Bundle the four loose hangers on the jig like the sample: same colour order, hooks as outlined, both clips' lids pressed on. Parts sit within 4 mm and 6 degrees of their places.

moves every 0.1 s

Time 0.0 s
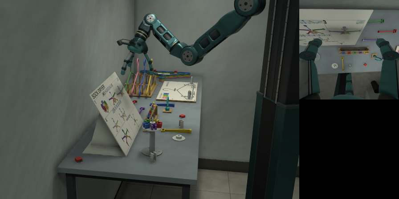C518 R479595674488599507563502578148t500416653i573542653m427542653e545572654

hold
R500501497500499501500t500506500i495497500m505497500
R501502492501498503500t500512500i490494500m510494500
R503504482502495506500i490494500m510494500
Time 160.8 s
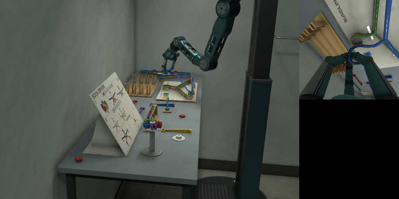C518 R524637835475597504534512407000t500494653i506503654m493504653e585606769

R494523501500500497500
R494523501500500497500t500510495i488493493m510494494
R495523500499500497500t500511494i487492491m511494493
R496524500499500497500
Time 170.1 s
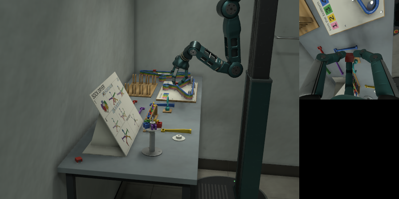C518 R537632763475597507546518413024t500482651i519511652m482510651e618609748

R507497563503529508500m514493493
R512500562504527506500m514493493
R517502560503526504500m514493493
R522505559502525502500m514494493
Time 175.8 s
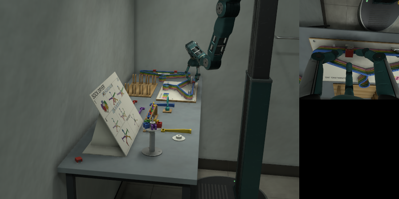C518 R575650849497600500442498418041t500471652i525514652m475514653e591605774

hold
Rt500502500i499499501m503498500
Rt500505500i497498500m505497499
Ri496498500m505497500
Rt500505500i496497500m505497500
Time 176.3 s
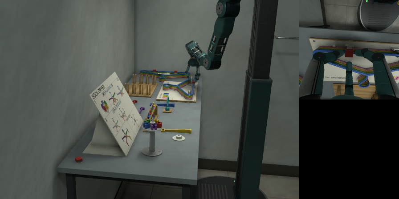C518 R575650848498600499442498418034t500475652i523513652m479512652e591605774

Rt500505500i496498500m504498500
Ri496498500m505497500
Rt500505500i496498500m505497500
Rt500505500i496498500
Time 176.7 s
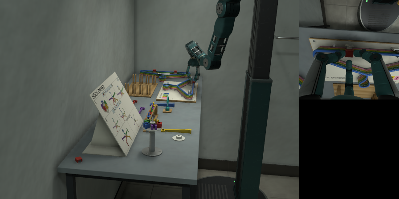C518 R575650848498600499442498418023t500480652i518511652m484509653e591605775

Ri496498500m505497500
Rt500505500i496498500m505497500
Rt500505500i496498500m505497500
Ri496498500m505497500
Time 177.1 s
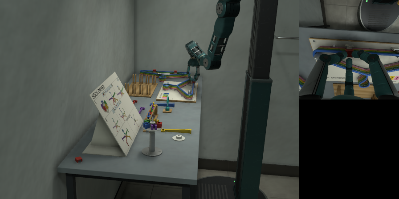C518 R575650848498600499442498418013t500486652i515509652m488507653e591605774

Rt500505500i496497500m505497500
Rt500505500i496497500m505497500
Rt500505500i495497500m504497499
Rt500505500i495497500m503498499
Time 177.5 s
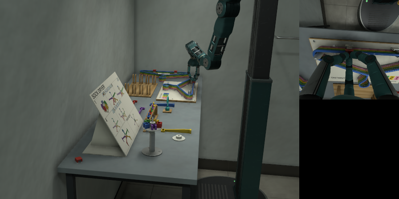C518 R575650848498600499442498418002t500491653i510506653m493504653e591605774

Ri495497500
R500502500t500502499i498499499m504498498
R500503500t500506497i494497496m508496496
R500504499
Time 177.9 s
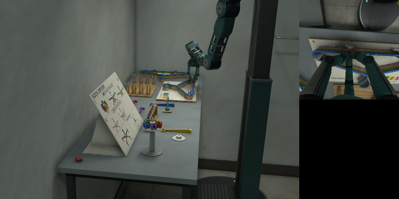C518 R575651848498600499442498418000t500492653i508504653m493504654e591605774

R500503500
Rt500509496i491495495m511494494
R500503500t500511494i488493492m514492491
Ri488493493
hold
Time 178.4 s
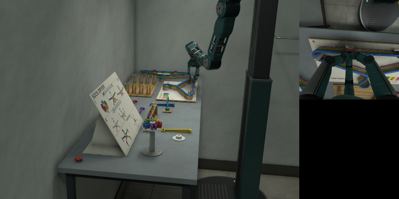C518 R575651849497600500442498418000t500493653i507504652m494503653e591605774

hold
R500505499
R500507499
R500511499
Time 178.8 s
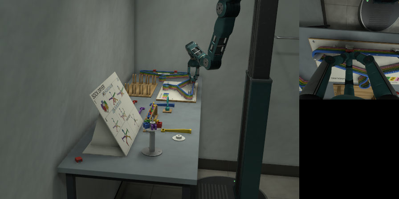C518 R575652849497600500442499418000t500493653i507504652m494503653e591605774

R500515499
R501516498
R501517498
R500518499
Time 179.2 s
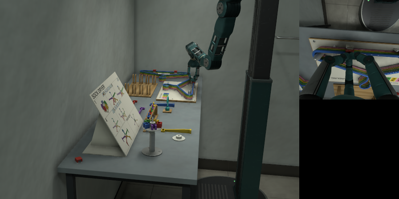C518 R575652849497600501442499418000t500493652i507504652m494503652e591605774

hold
hold
hold
R500512498
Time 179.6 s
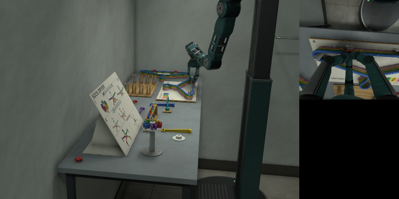C518 R575652849497600501442499418000t500494652i507504652m494503652e591605775

R500506498
R500501499
R500496499m513492493
R501496498t500503497i495497496m506497495
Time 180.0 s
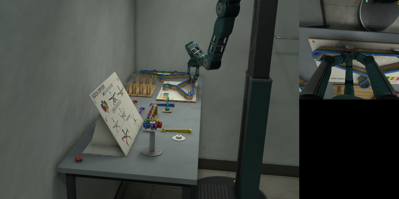C518 R575651849498600499442498418000t500493653i507504652m494503653e591606774

Rt500489499i508505499m492504498
R500499499t500480500i516509500m483510499
Rt500481501i517510501m483510501
hold
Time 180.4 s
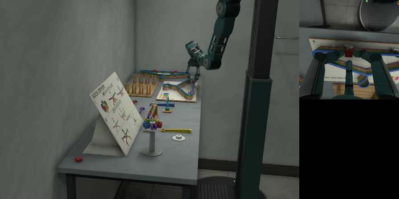C518 R575650848498600499442498418032t500475653i521512652m480512652e591605774

hold
Ri502501500
R501501500
R501504500
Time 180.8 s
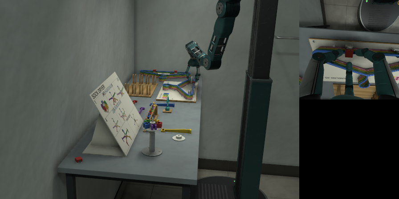C518 R575651848498600499442498418039t500472653i524514652m476514653e591605774

R501508500
R502510500
R502509500
R501505500
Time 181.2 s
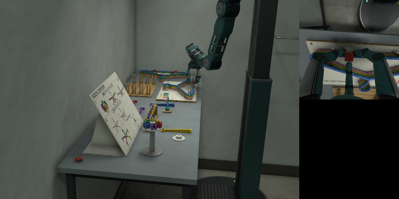C518 R576655848498600499442498418039t500472653i524514652m476514653e592606774

hold
hold
Rt500504500i498499500m503498500
Rt500506500i496498500m505497500
hold
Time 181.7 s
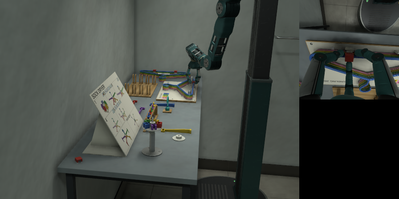C518 R576655849498600499442498418034t500475653i523513652m478512653e592606774

Rt500504500i496498500m504498500
Rt500502499i499499499m502499499
Rt500505498i495497498m506496497
Rt500507497i493496497m509495496
R500498500
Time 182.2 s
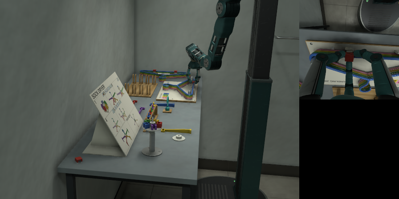C518 R576655849498600499442498418025t500480652i519511652m483510652e592606774

R500496500t500505498i493496497m507496497
R500496500
hold
hold
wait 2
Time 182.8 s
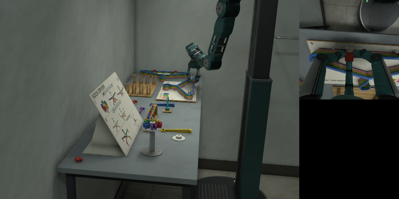C518 R576653849498600499442498418025t500480652i519511652m483510652e592606774

R500502500
R500504500t500504499i495497498m505497498
R500503500t500501499i498499499m502499499
Rt500499500i501500500m499500500
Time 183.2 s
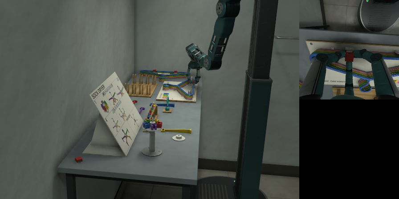C518 R576655849498600499442498418027t500479652i520512652m482510652e592606774

Rt500499500i501501500m499501500
Rt500498500i502501500m498501500
Rt500497500i502501500m498501500
Rt500495500i504502500m496503500
Rt500495500
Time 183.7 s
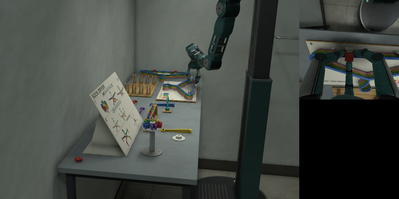C518 R576655849498600499442498418032t500476652i522513652m480512652e592606774

Ri501501500
Rm498501500
hold
hold
R500493500
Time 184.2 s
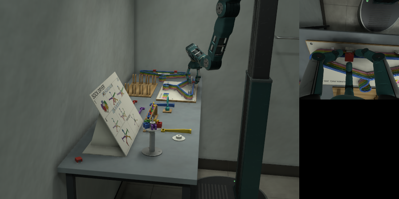C518 R576655849498600499442498418038t500473652i524514652m476514652e592606774

R500485500t500502500i499499500m502499500
R500476500t500504500i497498500m504498500
R499472498500501501500
R496478496500504503500t500504500i497498500m504498500
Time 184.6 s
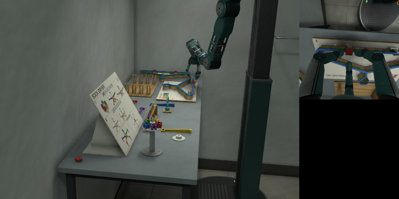C518 R576645848497600500442498419032t500476652i522512652m479512652e591605775

R492486494500506505500t500504500i497498500m504498500
R485493489501510509500t500504500i497498500m504498500
R478497483502515513500t500504500i497498500m504498500
R469499475502521518500t500504500i497498500m504498500
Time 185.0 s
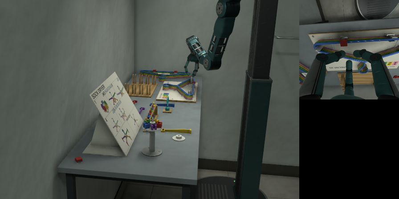C518 R569641844484599503431491429024t500480652i518511652m483510652e591606772

R462498470501526523500t500504500i497498500m504498500
R457498466500530526500t500504500i497498500m504497500
R454498463499532526500t500504500i497498500m504497500
R454497462498532526500t500504500i497498500m504497500
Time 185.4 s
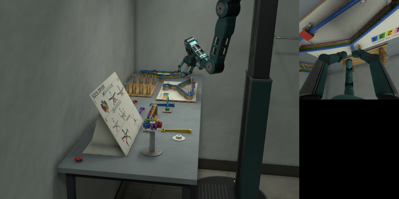C518 R550640829454587518415463463014t500485652i515509652m487507653e594609761

R455495462497531525500t500504500i497498500m505497500
R456493462495529524500t500504501i496498501m505497500
R457493461493527523500t500504500i496498500m505497499
R458492460491526523500t500505500i496498500m505497500
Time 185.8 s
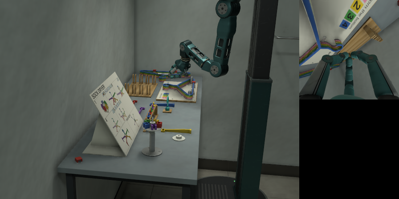C518 R530637813439570538425433504004t500490653i511506653m493504653e598611751

R457491459490525523500t500506500i495497500
R457490457487524522500t500505500
R457490455485524521500i495497500
R458490453483525521500t500505498i496498498m506497497
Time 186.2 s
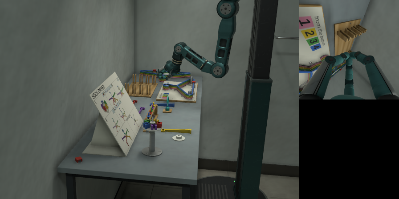C518 R512633795437558552458418540000t500492654i508505654m493504654e598611749

R459490452480526521500t500506497i495497497
R460490450477526519500t500505497i496498497
R461490449475526518500t500506497
R464491453476525516500i495497497m507496496
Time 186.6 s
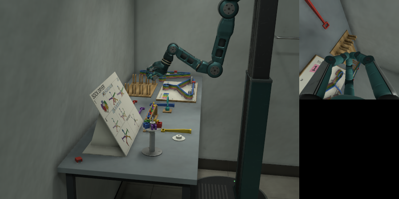C518 R498629776442558558497428569000t500493654i508504653m493504654e589610748

R467491457477522514500
R473493464481518512500t500506497
R479495472485514509500
R486496482489509506500
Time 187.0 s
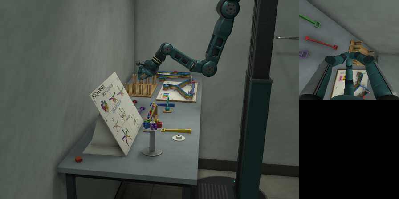C518 R485626759449565557533454582000t500493654i508504653m494504654e580608745

R492497489493505504500t500505497i494497497
R497499495m506497496
R499500499
hold
hold
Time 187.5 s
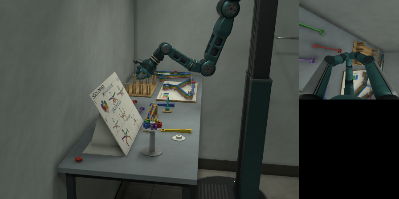C518 R482625755450567554541463583000t500493653i507504653m494504653e578607744

R500500500t500505497
hold
B500500504
Rt500504497m505497496 B500500510
B500500517
Rm505497497 B500500524
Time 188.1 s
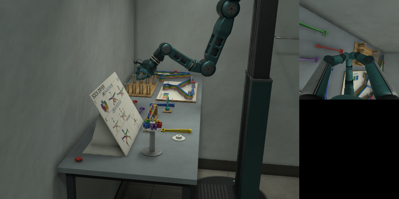C518 R482625752449567553539463584000t500492653i507504653m493504653e578607743

R500500499 B500500531
B500500538
B500500544
B500500550
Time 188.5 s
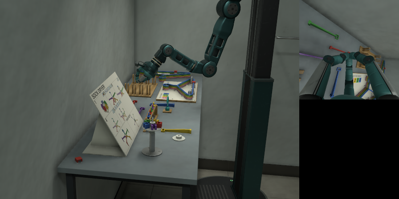C518 R482625735443567547529463588000t500492652i507504653m493504653e579607738

R500500499 B500500555
B500500560
B500500564
B500500569
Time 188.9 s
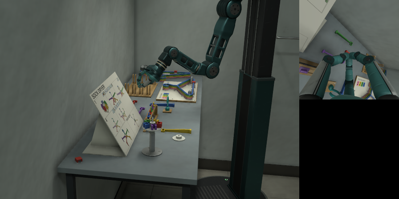C518 R485625713436567538515463592000t500492652i507504653m493504653e580607730

B500500572
Rt500504498 B500500576
Rm505497497 B500500579
B500500581
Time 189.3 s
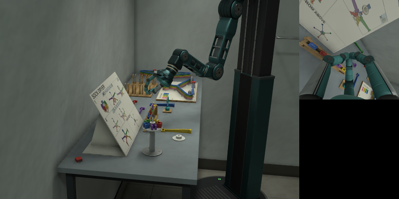C518 R498625680429567520491463592000t500492652i507504653m493504653e585607721

B500500583
B500500584
B500500584
B500500584
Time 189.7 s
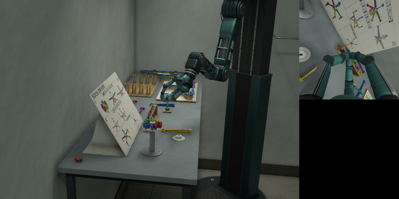C518 R518625650426567502468463587000t500492652i507504653m493504653e592607712

R501500500 B500500583
B500500582
B500500580
B500500576
